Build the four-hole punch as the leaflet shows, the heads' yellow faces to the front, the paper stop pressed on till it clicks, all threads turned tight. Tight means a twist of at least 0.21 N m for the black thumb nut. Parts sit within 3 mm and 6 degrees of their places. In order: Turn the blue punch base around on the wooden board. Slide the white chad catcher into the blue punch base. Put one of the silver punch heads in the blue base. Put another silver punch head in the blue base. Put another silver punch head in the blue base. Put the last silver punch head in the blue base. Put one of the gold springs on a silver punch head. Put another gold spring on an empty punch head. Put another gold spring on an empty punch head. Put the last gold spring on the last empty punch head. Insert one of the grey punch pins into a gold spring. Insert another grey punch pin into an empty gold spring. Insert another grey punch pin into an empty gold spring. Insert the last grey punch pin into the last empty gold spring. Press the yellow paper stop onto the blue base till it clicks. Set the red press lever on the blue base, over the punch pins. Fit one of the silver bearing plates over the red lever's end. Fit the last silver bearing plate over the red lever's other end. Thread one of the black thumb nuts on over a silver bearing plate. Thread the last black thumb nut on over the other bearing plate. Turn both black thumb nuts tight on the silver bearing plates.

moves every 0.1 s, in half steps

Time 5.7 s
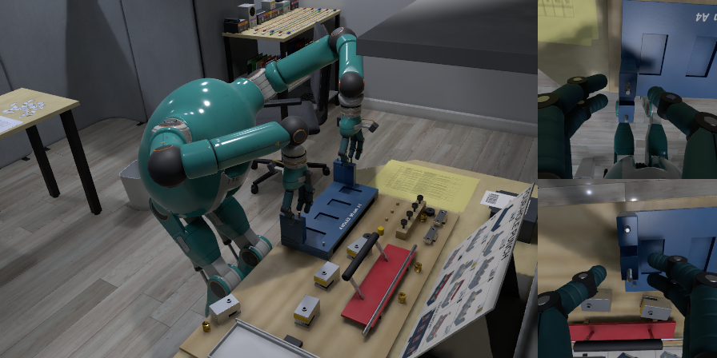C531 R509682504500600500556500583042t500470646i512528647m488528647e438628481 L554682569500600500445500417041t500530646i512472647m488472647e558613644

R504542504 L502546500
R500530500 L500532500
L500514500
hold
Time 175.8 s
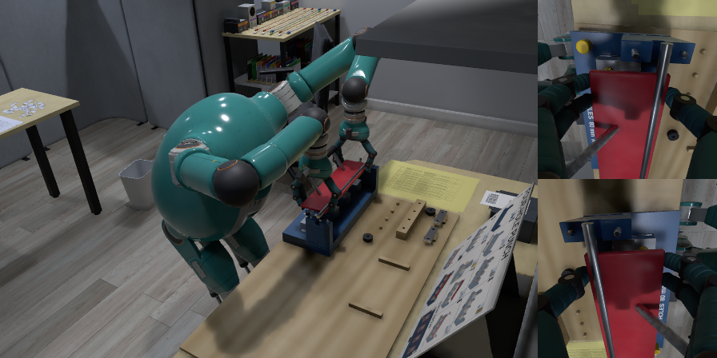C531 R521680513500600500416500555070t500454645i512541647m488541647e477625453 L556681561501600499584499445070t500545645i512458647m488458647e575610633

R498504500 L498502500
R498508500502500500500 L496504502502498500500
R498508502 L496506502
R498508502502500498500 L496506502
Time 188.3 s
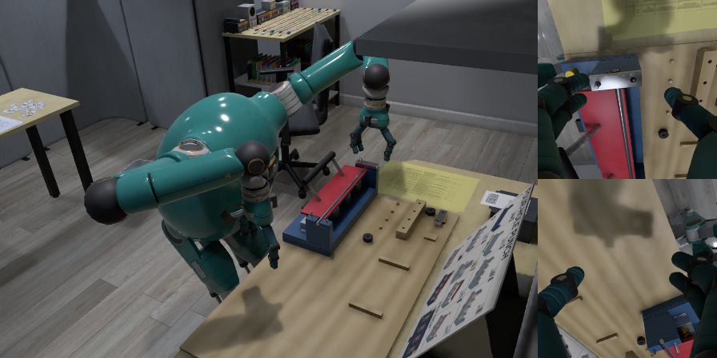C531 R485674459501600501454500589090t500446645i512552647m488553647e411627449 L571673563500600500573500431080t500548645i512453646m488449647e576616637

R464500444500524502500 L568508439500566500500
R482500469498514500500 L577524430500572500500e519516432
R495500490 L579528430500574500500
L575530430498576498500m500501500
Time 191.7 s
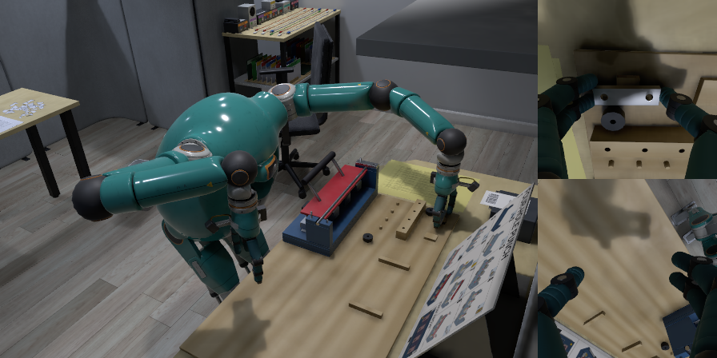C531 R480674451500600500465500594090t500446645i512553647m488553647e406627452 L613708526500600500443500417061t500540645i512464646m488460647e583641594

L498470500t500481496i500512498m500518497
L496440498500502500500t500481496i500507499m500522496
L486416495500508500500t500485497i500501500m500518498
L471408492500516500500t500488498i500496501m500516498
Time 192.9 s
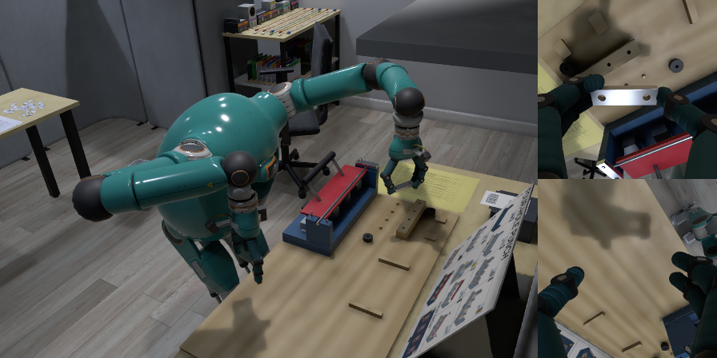C531 R480674451500600500465500594090t500446645i512553647m488553647e406627451 L578674515501600500406501465056t500537645i512469646m488458647e577622590

L400494469500552502500t500489498i500500501
L400500471500552502500m500514499
L398500469500552500500t500490499m500514499
L400500469500552500500t500491499m500513499
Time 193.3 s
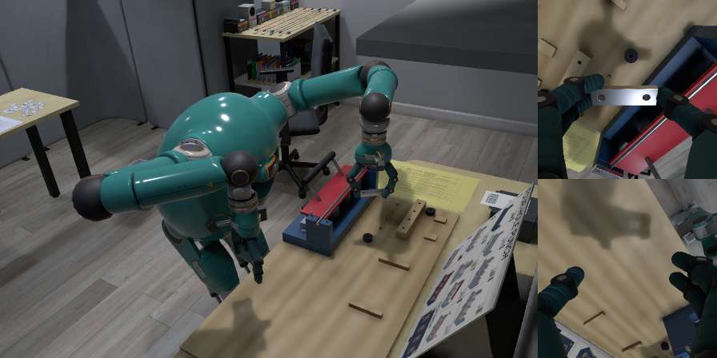C531 R480674451500600500465500594090t500446645i512553647m488553647e406627452 L556673509500600500400500504057t500537645i512469647m488458647e572622581

L400500469500552500500
L400500471500550500500i500500499
L400502471500550500500t500492499e458494447
L404504471500548502500i500499500
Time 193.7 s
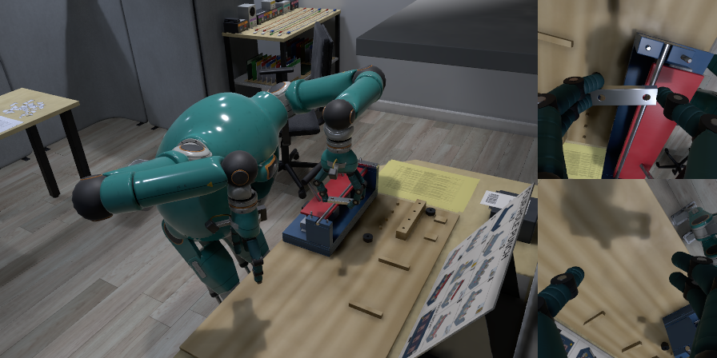C531 R480674451500600500465500594090t500446645i512553647m488553647e406627451 L534673502501600500409501541057t500537645i512469646m488458647e565621570

L424512477500540502500t500491499m500517498
L451522486500526500500t500490498i500501500m500518497
L475518494500512500500m500518498
Lm500514499
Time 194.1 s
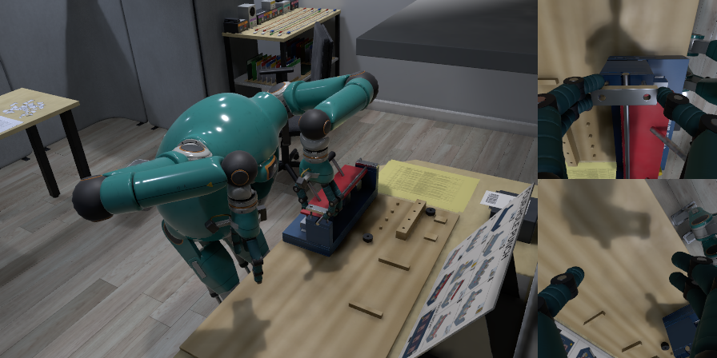C531 R480674451500600500465500594090t500446645i512553647m488553647e406627451 L522676499500600500420500559057t500538645i512469646m488458647e559623563

hold
L502500500
Lt500490499m500516498
hold
L500502500502500500500
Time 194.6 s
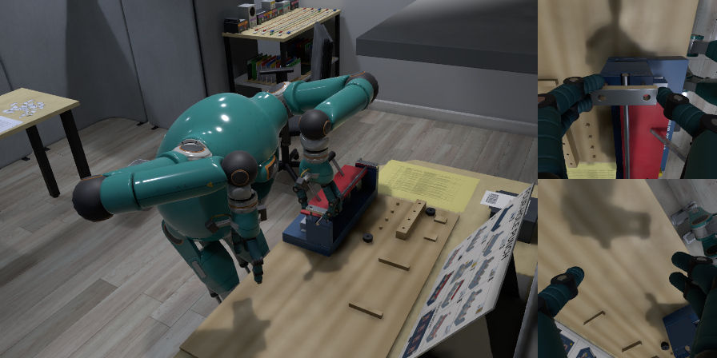C531 R480674451500600500465500594090t500446645i512553647m488553647e406627451 L522676499500600500420500559057t500537645i512469646m488458647e559623563

L500504500504500498500
L500504500506500496500i500499500m500514498
L498504500504500496500
L498506500
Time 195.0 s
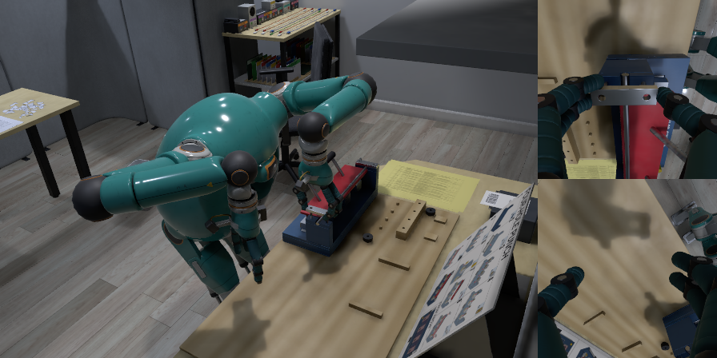C531 R480674451500600500465500594090t500446645i512553647m488553647e406627452 L522677499502600503419500559057t500537645i512469646m488458647e558623562

L500506500
L502506500
L500506500
L500508500
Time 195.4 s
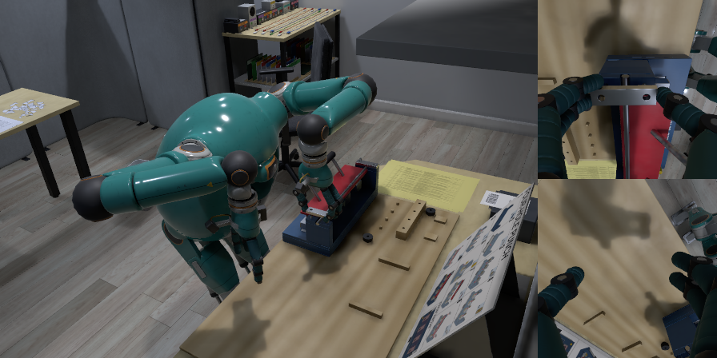C531 R480674451500600500465500594090t500446645i512553647m488553647e406627452 L522678499502600503419500559057t500537645i512468646m488458647e558623562

L500508500
L500510500
L500510500
L500510500
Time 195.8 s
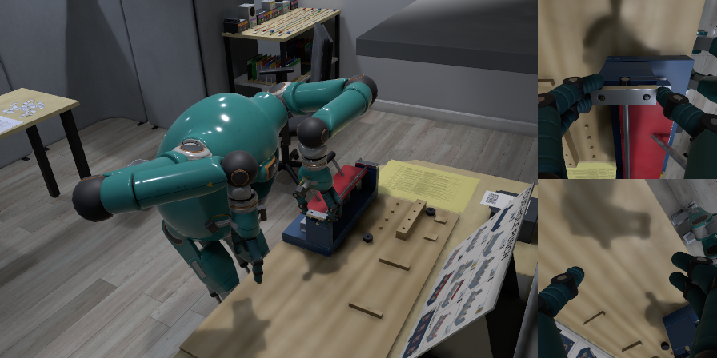C531 R480674451500600500465500594090t500446645i512553647m488553647e406627452 L522680499502600503419500559057t500537645i512468646m488458647e558624561

L500510500
L500510500
L500510500
L500508500
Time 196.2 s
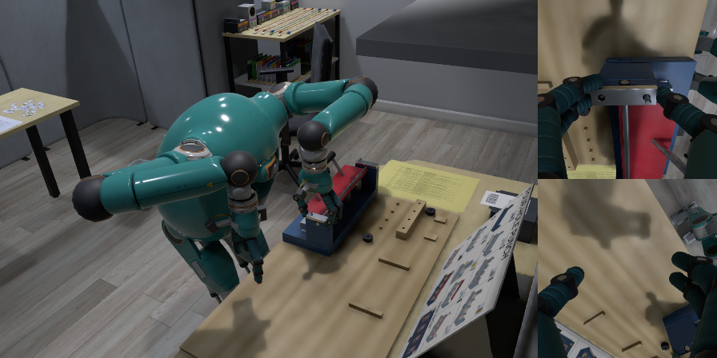C531 R480674451500600500465500594090t500446645i512553647m488553647e406627452 L522683499502600503419500559057t500537645i512468646m488458647e558625561

hold
hold
Rt500508500i500496500m500496500 L500502500t500493499m500511499
Rt500516500i500488500m500488500 L500504500t500498500m500504500
Ri500488500 Lt500501500i500499500m500499500
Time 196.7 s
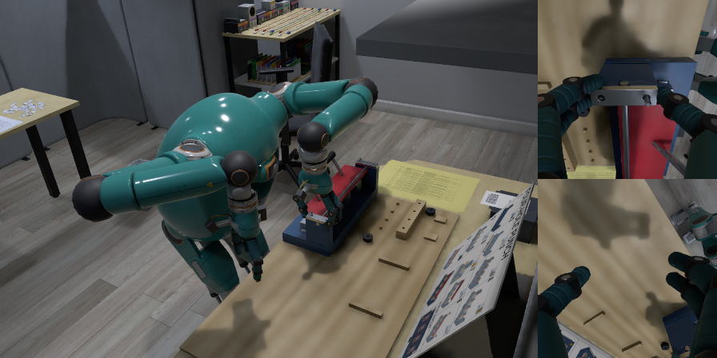C531 R480674451500600500465500594074t500455645i512546647m488546647e406627451 L522683499502600503419500559058t500538646i512468646m488457647e559626561

Rt500508500i500488500m500488500 L500498500t500502500i500498500m500498500
Ri500488500m500488500 L500474500t500503500i500496500m500497500
R502498502500498500500t500501500i500488500m500488500 L502446504t500504500i500495500m500496500
R515490511500492500500t500507500i500489500m500489500 L511432519t500510500i500485500m500492500
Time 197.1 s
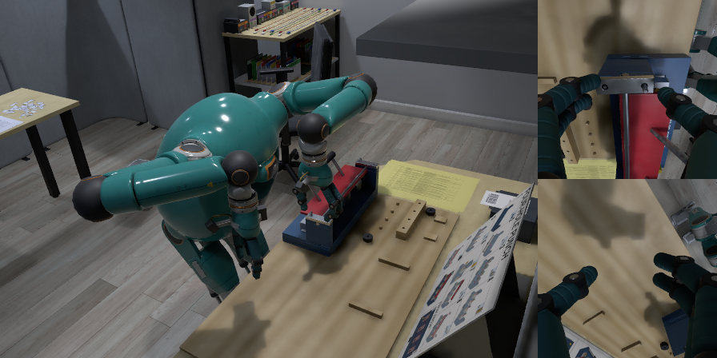C531 R480674451500600500464500593055t500460645i512533647m488533647e406627451 L522676499502600503419500559065t500541646i512465646m488454647e558623562

R532484524500486500500t500512500i500495500m500495500 L525434536500498500500t500508500m500495500
R555486540500476500500t500504500i500499500m500499500 L540450559500494500500m500499500e536468560
R572494553500468500500t500506499i500494499m500493499e580494472 L554470578500492500500i500496500m500503500e552478578
R580500558500464500500t500503500i500498500m500498500 L559488590500492502500e559492588
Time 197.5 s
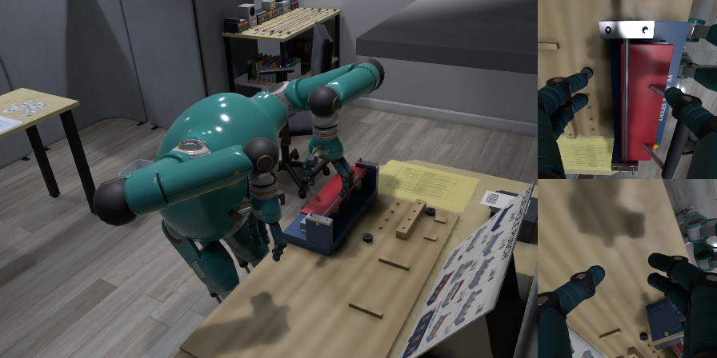C531 R493671461500600500447500585042t500469645i512528646m488527647e418627447 L532666513502600502417501556079t500548646i512453646m488451647e565617574

R581500560500462500500t500508499i500495499m500495499 L561496590500494502500
R579502560502462500500t500516496i500489497m500490497 L559500590500494500500
R581500560502462500500t500501500i500501500m500501500 L559500590500492500500
R581500560500462500500i500503501e600494501 L559500590500492502500
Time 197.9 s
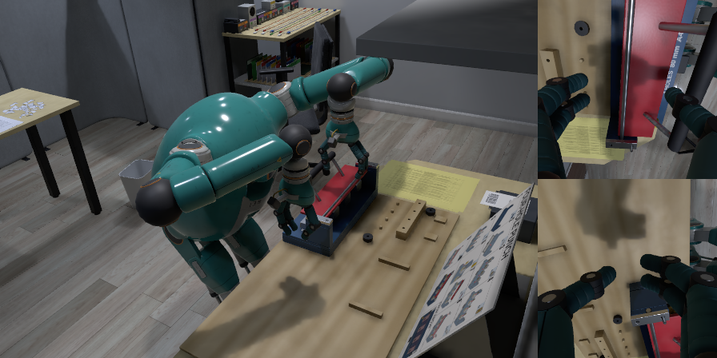C531 R510671473499600501425499566027t500478644i512522645m488522645e440627443 L545666533502600502414501551078t500548646i512453646m488452647e577618594

R581500560500462498500t500492502 L561500590500492502500e526506606
R578502558500464498500 L559500590500494500500
R578504558500464500500 L557500590500494500500
R581508560500462500500 L559500588500492502500
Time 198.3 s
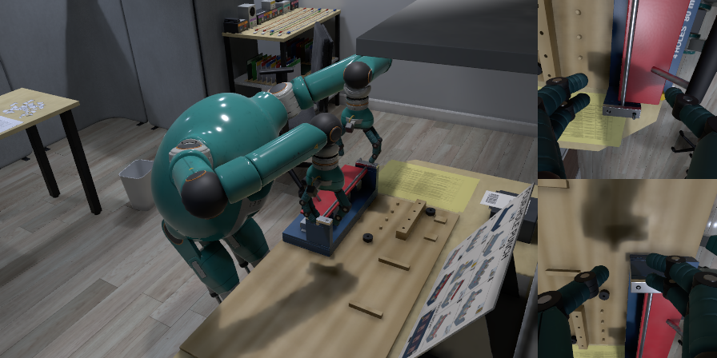C531 R527672486499600500410499543038t500472645i512527647m488527646e462626446 L557666552501600501412500547078t500548646i512453646m488452647e581620618

R581512560500462500500 L561500588500492502500
R578520558502462498500e587508538 L559500588500494500500e486510605
R576528559502464498500e581510542 L554504584500494500500e477506602
R574540559500464498500 L543514563500494500500
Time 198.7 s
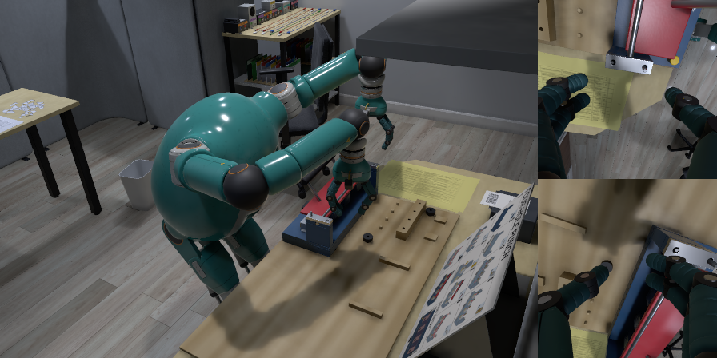C531 R544676499500600500401500517038t500472645i512527647m488527646e482628454 L569667570500600500409500542078t500548646i512453646m488452647e579623641

R572554555500466498500 L527524540500496500500
R561574544500472500500 L513518517
R544586533500478500500
R526580520500486498500e525538514
